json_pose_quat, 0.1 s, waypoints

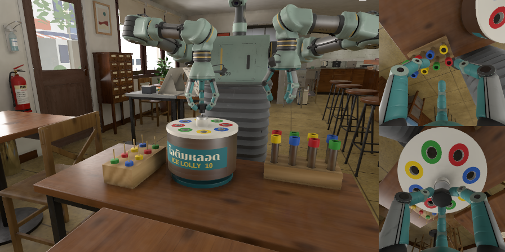R 441 -84 977, 0 0 -100, 97 24 0, 35, tips 0 -26 146, 22 12 146, -22 13 146. L 399 181 1009, 0 0 -100, 2 -100 0, 56, tips 0 36 146, 31 -18 147, -31 -18 146. Base. Camera 1276 108 1129, -93 -26 -25, -27 96 -1
{"right": {"position": [0.441, -0.084, 0.977], "rotation": [0.001, -0.615, -0.788, 0.003], "gripper": 0.035, "thumb": [0.000, -0.026, 0.146], "index": [0.022, 0.012, 0.146], "middle": [-0.022, 0.013, 0.146]}, "left": {"position": [0.399, 0.181, 1.009], "rotation": [0.000, 1.000, 0.010, 0.000], "gripper": 0.056, "thumb": [0.000, 0.036, 0.146], "index": [0.031, -0.018, 0.147], "middle": [-0.031, -0.018, 0.146]}, "base": [0.000, 0.000, 0.000]}

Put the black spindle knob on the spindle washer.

{"right": {"position": [0.441, -0.084, 0.971], "gripper": 0.021, "thumb": [0.000, -0.007, 0.138], "index": [0.000, -0.001, 0.133], "middle": [0.000, -0.001, 0.133]}, "left": {"rotation": [-0.001, 1.000, 0.010, -0.002]}, "base": [0.001, 0.000, -0.001]}
